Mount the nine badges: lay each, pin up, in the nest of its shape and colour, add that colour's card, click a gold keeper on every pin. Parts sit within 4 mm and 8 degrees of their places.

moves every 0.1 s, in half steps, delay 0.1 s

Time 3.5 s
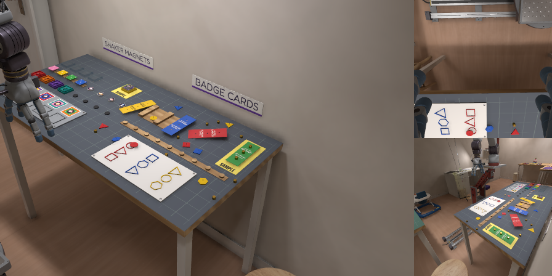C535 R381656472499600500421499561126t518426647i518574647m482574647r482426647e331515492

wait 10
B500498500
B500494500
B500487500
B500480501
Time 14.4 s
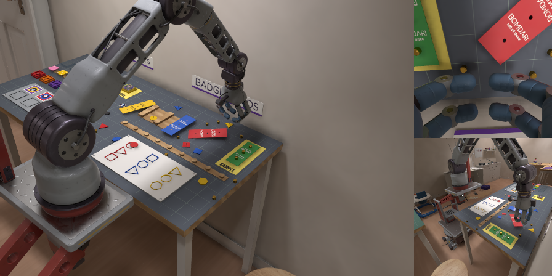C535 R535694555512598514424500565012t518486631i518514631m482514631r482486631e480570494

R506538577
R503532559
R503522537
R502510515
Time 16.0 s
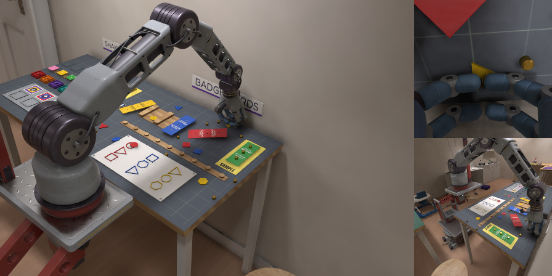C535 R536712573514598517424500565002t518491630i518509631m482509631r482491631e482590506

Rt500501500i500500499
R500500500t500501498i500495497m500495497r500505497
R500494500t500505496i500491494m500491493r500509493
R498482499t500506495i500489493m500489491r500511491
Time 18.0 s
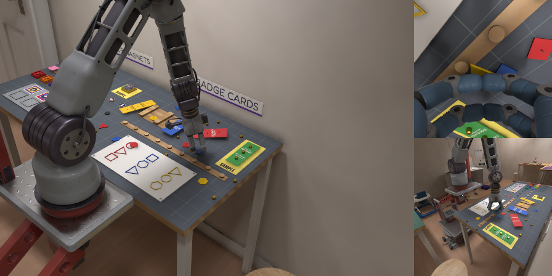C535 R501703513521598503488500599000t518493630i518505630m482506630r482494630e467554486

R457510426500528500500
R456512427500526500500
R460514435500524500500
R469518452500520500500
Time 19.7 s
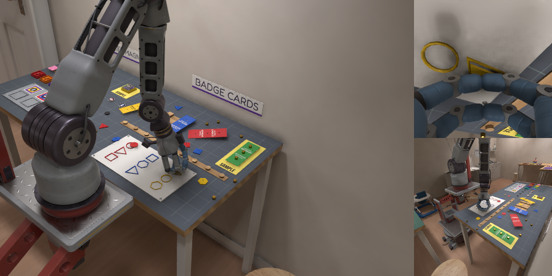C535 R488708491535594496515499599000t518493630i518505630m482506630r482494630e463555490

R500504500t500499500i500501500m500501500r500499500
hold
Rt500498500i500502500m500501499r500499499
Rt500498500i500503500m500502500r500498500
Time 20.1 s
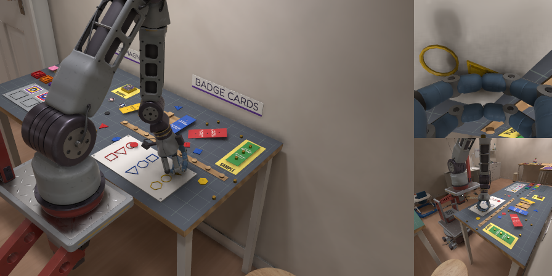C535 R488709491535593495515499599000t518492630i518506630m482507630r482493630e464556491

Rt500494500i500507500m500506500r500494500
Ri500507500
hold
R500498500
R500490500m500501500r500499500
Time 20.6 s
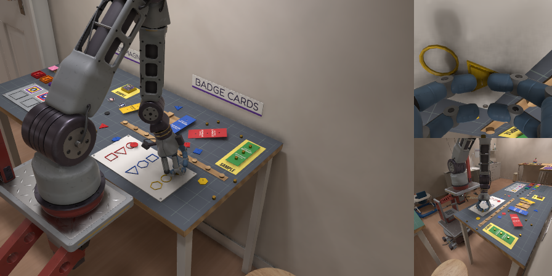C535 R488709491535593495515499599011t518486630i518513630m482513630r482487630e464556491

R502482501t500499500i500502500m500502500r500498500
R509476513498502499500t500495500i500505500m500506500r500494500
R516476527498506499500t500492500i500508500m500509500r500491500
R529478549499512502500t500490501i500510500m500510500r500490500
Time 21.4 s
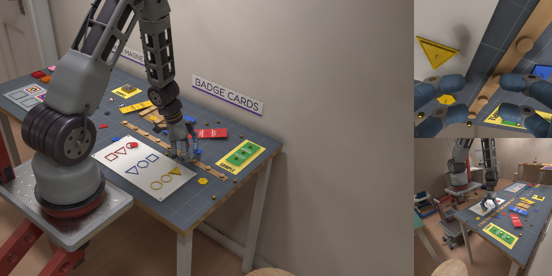C535 R496703505534594491525500597034t518475631i518525630m482525630r482475630e461553489

R539520567501516503500
R530522550502512501500
R522522533500508500500
R511512516
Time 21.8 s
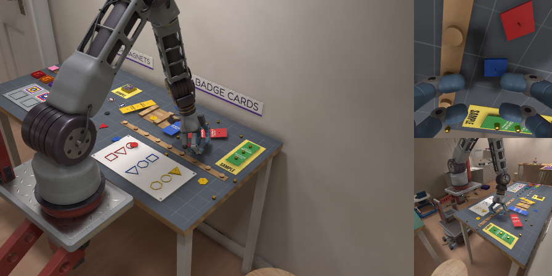C535 R505707519531594487537501593035t518474631i518526630m482525630r482475630e465560496

R503506507
hold
hold
R500506500
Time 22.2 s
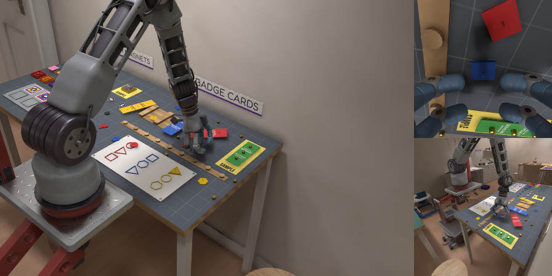C535 R506709521531594486538501592035t518474631i518526630m482525630r482475630e466563497

R502514501
R502518501
R500516500t500503500i500498500m500499500r500501500
R500512500t500506500i500495500m500495500r500505500
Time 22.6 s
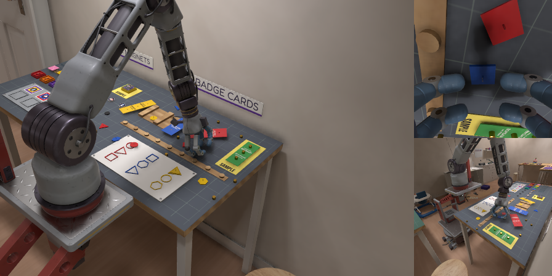C535 R506711521531594486538501592035t518474631i518526630m482525630r482475630e466564499

R500506500i500492500m500492500r500508500
Rm500495500r500505500
Rt500502500m500495500r500505500
R500502500m500495500r500505500
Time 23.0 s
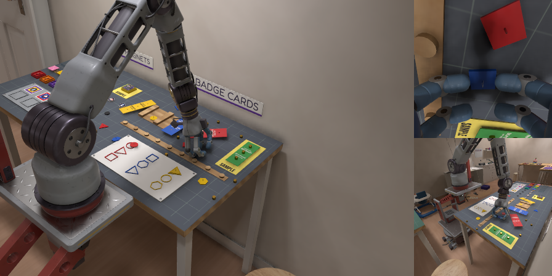C535 R506712521531594486538501592023t518480630i518519630m482519630r482481630e467565499

Rt500498499i500498499m500498499r500502499
R500500500t500500499i500495498m500497498r500503498
R500492500
R497482498500502500500t500504499i500494499m500496499r500504499
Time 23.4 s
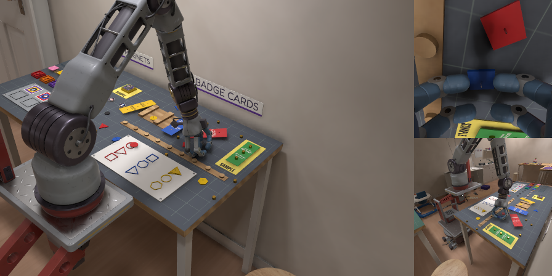C535 R506712521531594486538501592022t518479630i518518630m482515629r482485629e467565499

R481472493500504500500m500496499r500504499
R459470486500508500500i500497500m500499501r500501501
R430472475500514500500t500503499
R410482467500518500500
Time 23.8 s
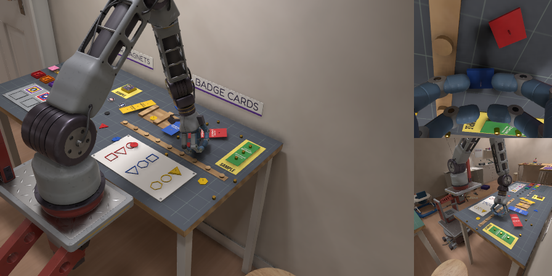C535 R502707520531594486541501591021t518480630i518517631m482512628r482488628e463561497

R398490462500520500500i500496498
R398500462499520502500
R402506465499518502500
R410508467499518502500
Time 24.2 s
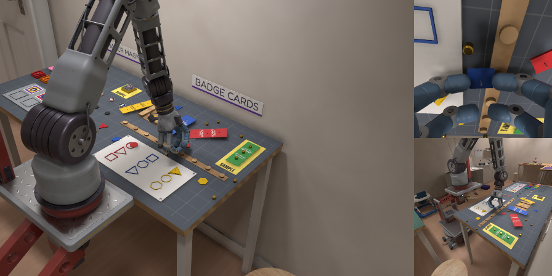C535 R482705512529594482553500585021t518480630i518517631m482512629r482487629e452555497

R429510474499514502500
R451512481500510500500
R476508490
R490504496499502502500
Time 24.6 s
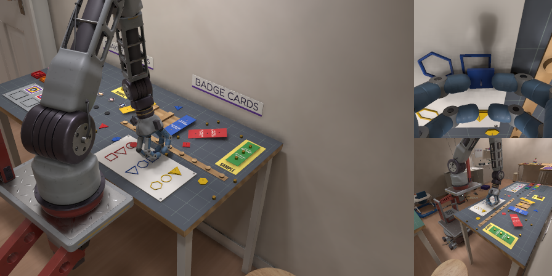C535 R467706506527594479561501579021t518480630i518517631m482512629r482487629e444555500

hold
R502500501
hold
hold
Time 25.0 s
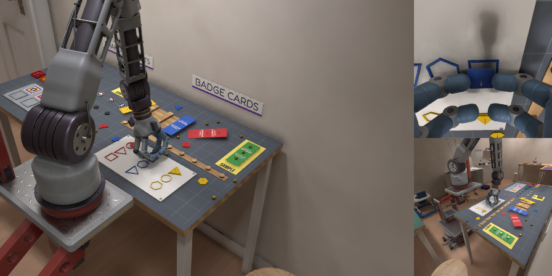C535 R466707506526594478562501578021t518480630i518517631m482512629r482487629e443555501

R503506502503498499500
R506510501504498500500
R504510500504498500500
R502508501t500501500
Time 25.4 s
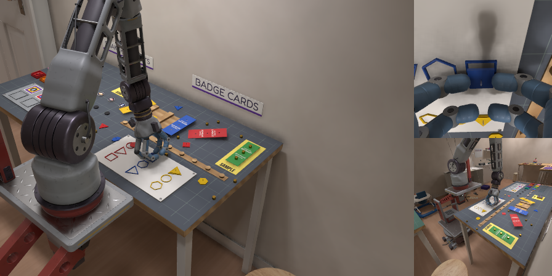C535 R466708506526594479561500579021t518480630i518517631m482512629r482487629e444556501

R499506502i500499500
R500504500t500499500i500501500
R500502500m500501500r500499500
Rt500499500i500502500m500502500r500498500
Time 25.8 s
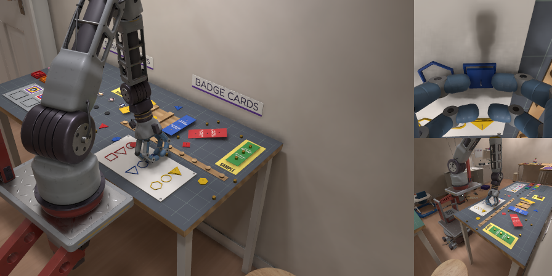C535 R466709506526595481561499579021t518480631i518517631m482512629r482487629e445557502

Rt500498500i500503500m500506501r500494501
Rt500496500i500505500m500509501r500491501
Rt500497500m500508501
Rt500499500r500495500
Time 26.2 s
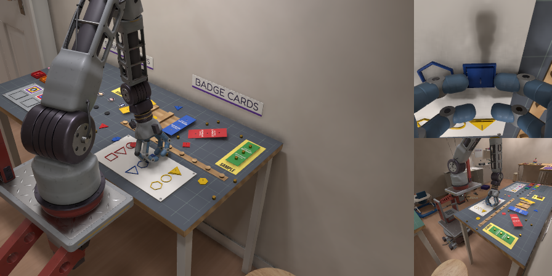C535 R466709506526595481561499579026t518477631i518520631m482518630r482482630e445557502

Rt500501500
R500496500t500507500i500496500m500496500r500503500
R498488499t500508500i500495500m500495500r500505500
R501478506t500506500i500495500m500495500
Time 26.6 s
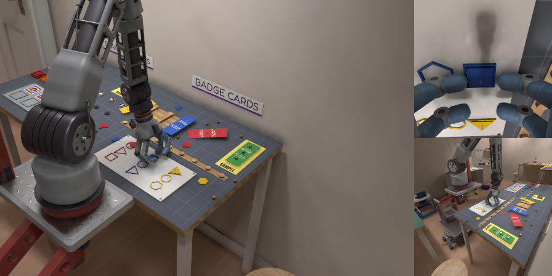C535 R466709506526595481561499579028t518478631i518522631m482522631r482478630e445557502

R505468522i500494500m500495500r500505500
R510468549t500501500m500496500r500504500
R515476578500498500500t500502500
R520484600500496500500t500500499i500497498m500497499r500503499
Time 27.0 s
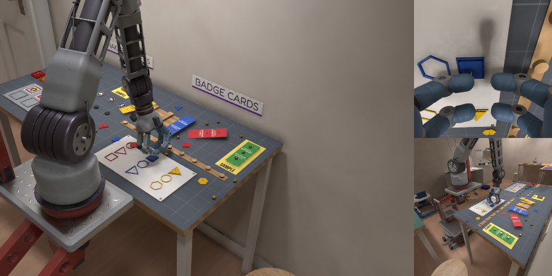C535 R467703511526595481561499579015t518484631i518515631m482515631r482484630e443553498

R522492608498496499500t500499500i500500499m500499500r500501500
R520498612t500499500i500499500
R522500613500496500500t500502499i500497499m500497498r500503499
R523498611t500501500i500500501m500501500r500500501
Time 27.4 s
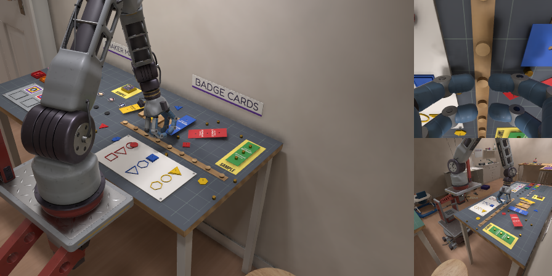C535 R472702533527594480559500580013t518484631i518513630m482514630r482486630e443558504

R523500611500496500500t500501500
R523502611i500502501m500502501
R523504611500496500500r500499500
R523504611
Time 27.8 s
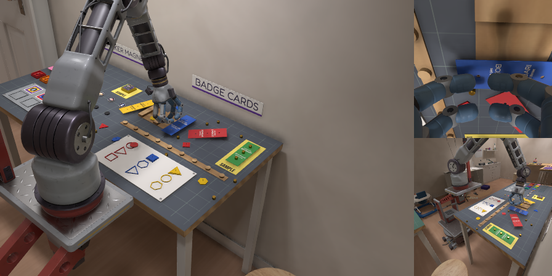C535 R476702557527594481557500582012t518485630i518513631m482514630r482487631e444568512

R523508611501496498500
R522510608
R521514603501496498500
R518516589
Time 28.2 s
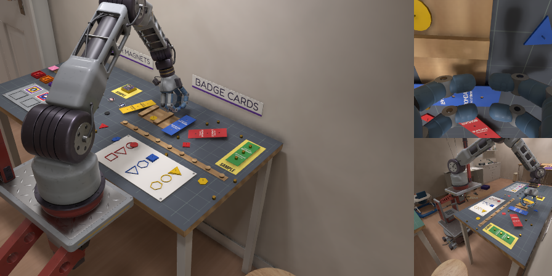C535 R481703580528594481556501583012t518485630i518514631m482514630r482486631e445583521

R512520567500498500500
R508516543
R505508522
hold
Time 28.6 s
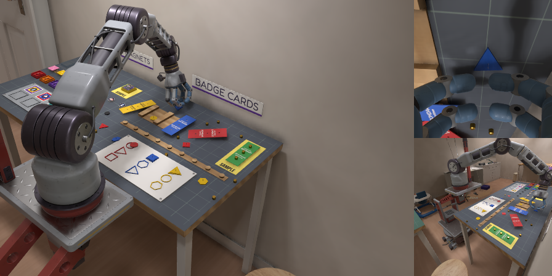C535 R483707595528594480555501584012t518485630i518514631m482514630r482486631e446600528

R500500500
hold
R500502500
R500510500501498498500
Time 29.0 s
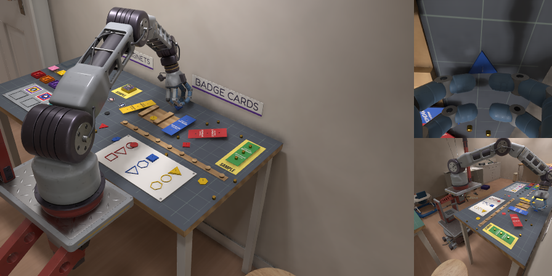C535 R484707595528594481554501584012t518485630i518514631m482514630r482486631e446600528

R500518500
R500522500
R502518501t500503500i500497500m500498500r500503500
R500510500t500505500i500495500m500495500r500505500
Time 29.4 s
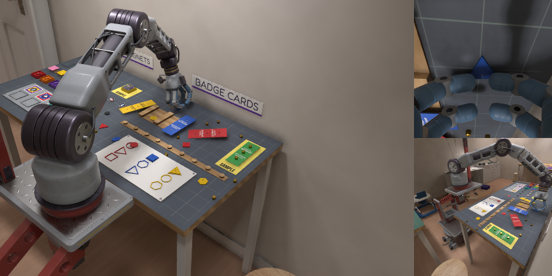C535 R484710595529594482554500584012t518485630i518514631m482514630r482486631e446602528

R500504500t500505500i500495500r500505500
Rt500504500i500495500m500495500r500505500
Rt500503500i500495500m500495500r500505500
Rt500503500i500495500m500495500r500505500
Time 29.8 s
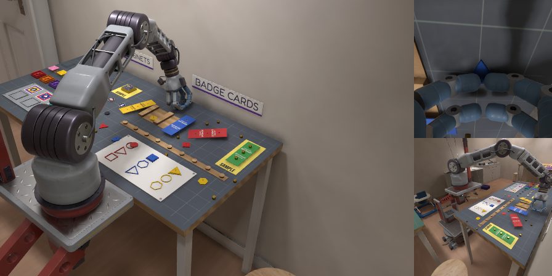C535 R484711596529594482554500584002t518491630i518509630m482509630r482491631e446603529

Rt500499500i500499499m500499499r500501499
R500498500t500502498i500495496m500495496r500506496
R500490500t500506496i500490493m500490493r500510493
R498478492500502500500t500504497i500493496m500493496r500507495
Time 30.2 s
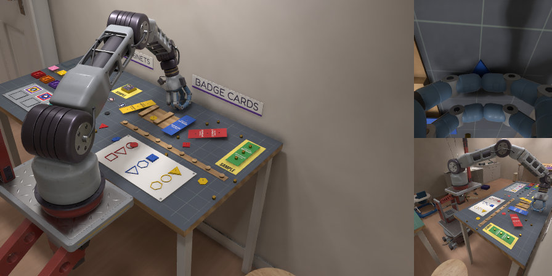C535 R484711596529594482554500584000t518492630i518505629m482506630r482494630e446603529

R492472471500508500500t500503499i500496499m500495498r500505498
R483470447500516500500t500503498r500505497
R475476423500522500500m500495498
R470482405500528500500t500504498i500495498r500506497
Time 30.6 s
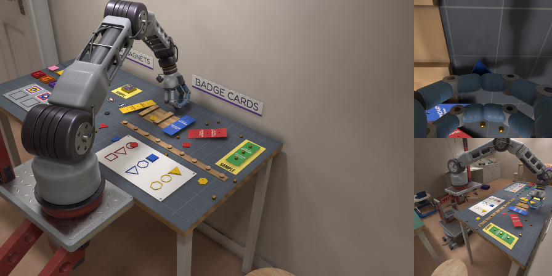C535 R481706588527594480560500580000t518492630i518505630m482506630r482494630e445594526

R467490394499532502500i500495497m500494497
R466496392499532502500t500505497i500493496m500492496r500508496
R465498393499532502500t500506496i500492495m500491495r500509495
R465498393500532500500i500490494m500490494r500510494
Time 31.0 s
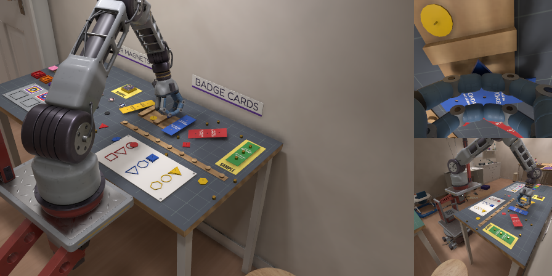C535 R474704565522594474576500565000t518493630i518505630m482506630r482495630e444578518

R467500394500534500500t500507495i500489493m500489493r500512493
R465500393497532501500t500506496i500490494m500490495r500510494
R464500395497532501500t500507495i500489493m500489493r500511493
R464500395499532502500t500506496i500490494m500490495r500510494
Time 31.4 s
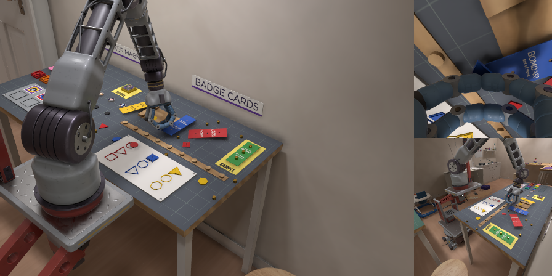C535 R467704543516594469589500545000t518493630i518505630m482506630r482495630e443567511

R465500393499534502500t500504497i500494496m500493496r500507496
R465500393499534502500t500503498i500495497m500495498r500505497
R465500393499532502500
R465500393499532502500t500504497i500494496m500493496r500507496
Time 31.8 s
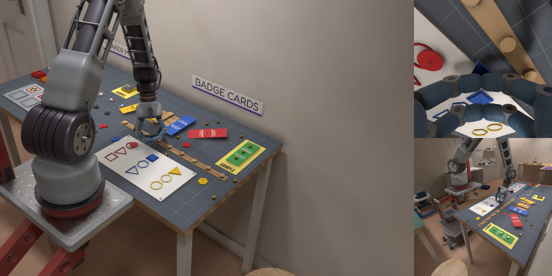C535 R459703520507594467598500522000t518493630i518505630m482506630r482494630e443559504

R464500395500532500500m500494496r500507496
R466502396500532500500t500503498i500495497m500495497r500506497
R467506402499530502500
R470508415499526502500
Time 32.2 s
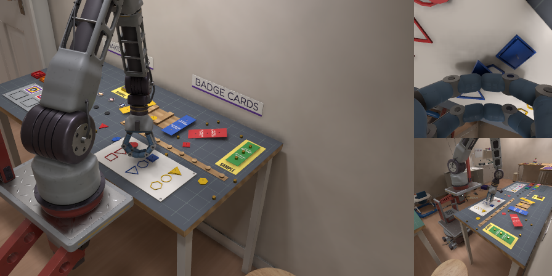C535 R452704498500594466600500499000t518493630i518505630m482506630r482494630e444553498

R477510436497520501500
R484510457498514499500
R494506480500508500500
hold
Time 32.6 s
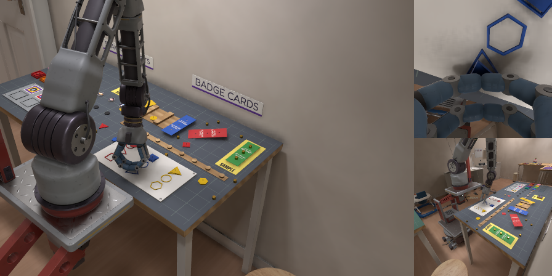C535 R447706486495594466599500486000t518493630i518505630m482506630r482494630e446552496

hold
hold
R501500503492504502500
R501500503485512502500
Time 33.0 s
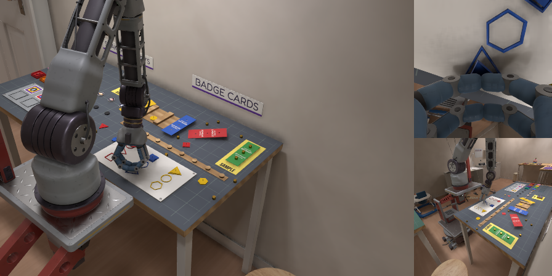C535 R447705485494594466599500485000t518493630i518505630m482506630r482494630e447552496

R500500504481514500500
R501500503483514501500
R501506503
R500510500496504500500
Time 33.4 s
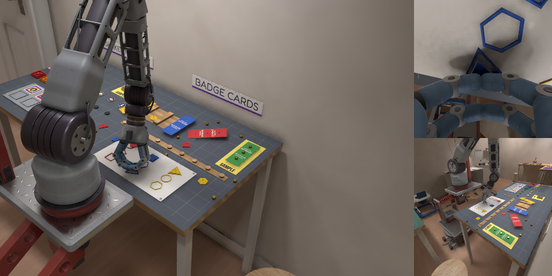C535 R447705486490589455597499475000t518493630i518505630m482506630r482494630e448556499

R500512500
R500512500500500500500i500496498m500496498r500505498
Rt500501499i500499499m500498499r500502499
R500504500t500499500i500501500m500501500r500499500
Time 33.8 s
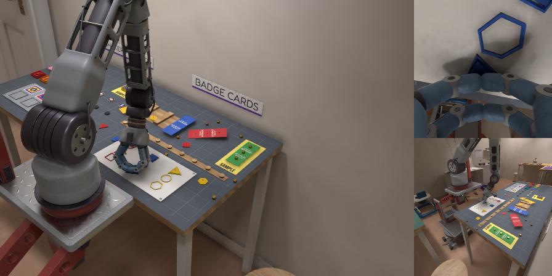C535 R447708486490588454597498475000t518493630i518505630m482506630r482494631e449558502

hold
Rt500498500i500501500
Ri500502500m500501499r500499499
Rt500497500i500504500m500503500r500497500
Rt500495500i500508500m500506500r500493500
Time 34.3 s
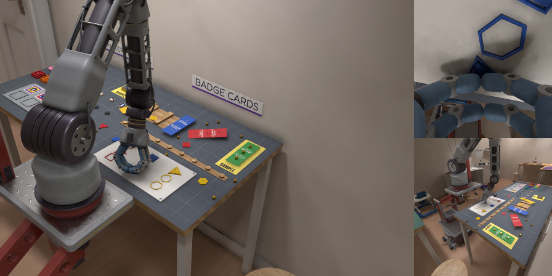C535 R447708486490588455597499475000t518491630i518507630m482508630r482492630e449559502

Rr500494500
hold
R500496500
R500486500
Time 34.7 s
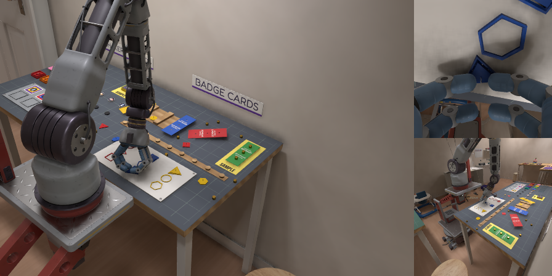C535 R447708486490588455597499475011t518486630i518514630m482513630r482486630e449559502

R496478507500498500500
R485474524503490499500
R473476547506480499500
R462482568507472500500
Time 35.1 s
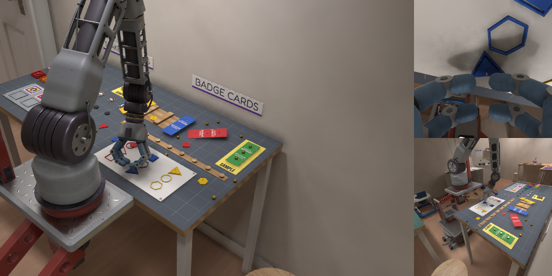C535 R446704489492589455598498480012t518486630i518514630m482513630r482486630e446555500

R452490584509466501500
R448498590512462500500
R447500592513462501500
R449502593512462503500
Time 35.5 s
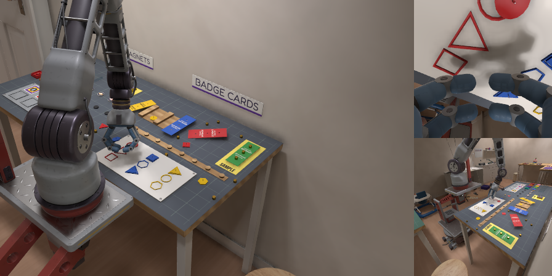C535 R436702507503592461600499505012t518486630i518514630m482513630r482486630e432554502

R451502594512462503500
R451504594510462504500
R449504593511462505500
R449508593511462505500
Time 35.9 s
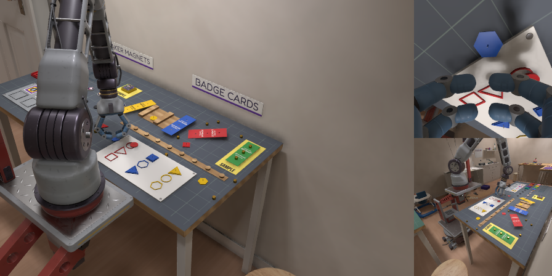C535 R426703527510595470595500532012t518486630i518514630m482513630r482486630e421556505

R450510591511464505500
R452516588510466506500
R459516576508470505500
R468518558507476504500
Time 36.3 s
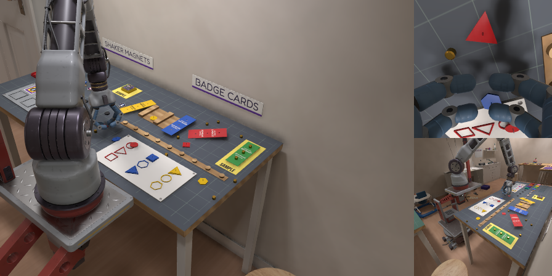C535 R415705546513597480583500555012t518486630i518514630m482513630r482486630e413562510

R480514539505484503500
R491508518
R497502505
R500500500
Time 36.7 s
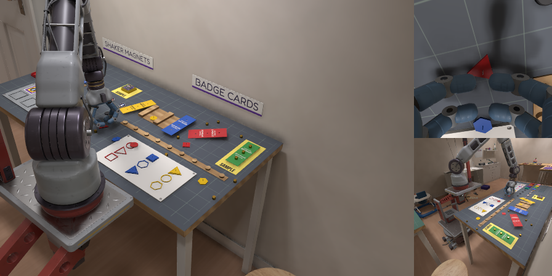C535 R412708553513598484578500563012t518486630i518514630m482513630r482486630e410566513

hold
R501502498
R501510498499500502500
R501518498
R501520498
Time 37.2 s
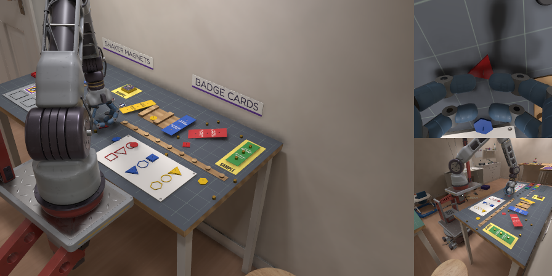C535 R412709553513598484578500563012t518486630i518514630m482513630r482486630e410567513

R500516500t500503500i500497500m500498500r500503500
R500510500t500505500i500495500m500496500r500505500
Rm500496500
R500502500t500504500i500495500m500495500r500505500
